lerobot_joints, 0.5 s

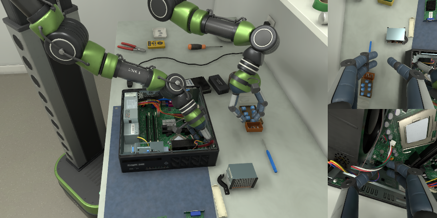R joints -40 24 44 -58 -38 -81, 580 121 846, 25 22 -94, -94 28 -18, 18, tips 0 -19 146, 12 16 147, -12 16 146. L joints 4 31 61 35 -100 33, 702 176 999, 44 -17 -88, -69 -69 -21, 22, tips 0 20 145, 12 -19 147, -12 -19 146. Torso joints 796. Camera 854 -419 1578, -46 54 -70, 76 65 0
{"right_j1.pos": -39.7, "right_j2.pos": 23.6, "right_j3.pos": 44.2, "right_j4.pos": -57.6, "right_j5.pos": -37.6, "right_j6.pos": -81.1, "right_grip.pos": 14, "right_thumb_x.pos": 0.0, "right_thumb_y.pos": -18.8, "right_thumb_z.pos": 145.6, "right_index_x.pos": 11.5, "right_index_y.pos": 16.2, "right_index_z.pos": 146.7, "right_middle_x.pos": -11.5, "right_middle_y.pos": 16.3, "right_middle_z.pos": 146.5, "left_j1.pos": 4.0, "left_j2.pos": 31.4, "left_j3.pos": 60.8, "left_j4.pos": 35.1, "left_j5.pos": -100.1, "left_j6.pos": 33.4, "left_grip.pos": 17, "left_thumb_x.pos": 0.0, "left_thumb_y.pos": 19.9, "left_thumb_z.pos": 145.2, "left_index_x.pos": 11.5, "left_index_y.pos": -18.8, "left_index_z.pos": 146.6, "left_middle_x.pos": -11.5, "left_middle_y.pos": -18.7, "left_middle_z.pos": 146.5, "t1.pos": 795.8}

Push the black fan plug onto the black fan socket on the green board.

{"right_j1.pos": -39.6, "right_j2.pos": 25.5, "right_j3.pos": 38.7, "right_j4.pos": -61.2, "right_j5.pos": -35.7, "right_j6.pos": -76.6, "right_grip.pos": 12, "right_thumb_x.pos": 0.0, "right_thumb_y.pos": -15.7, "right_thumb_z.pos": 145.6, "right_index_x.pos": 11.5, "right_index_y.pos": 16.9, "right_index_z.pos": 147.0, "right_middle_x.pos": -11.5, "right_middle_y.pos": 16.6, "right_middle_z.pos": 146.5, "left_j1.pos": 4.1, "left_j2.pos": 31.7, "left_j3.pos": 60.1, "left_j4.pos": 35.0, "left_j5.pos": -99.9, "left_j6.pos": 33.2, "left_grip.pos": 17, "left_thumb_x.pos": 0.0, "left_thumb_y.pos": 19.9, "left_thumb_z.pos": 145.2, "left_index_x.pos": 11.5, "left_index_y.pos": -18.8, "left_index_z.pos": 146.6, "left_middle_x.pos": -11.5, "left_middle_y.pos": -18.8, "left_middle_z.pos": 146.4, "t1.pos": 795.2}
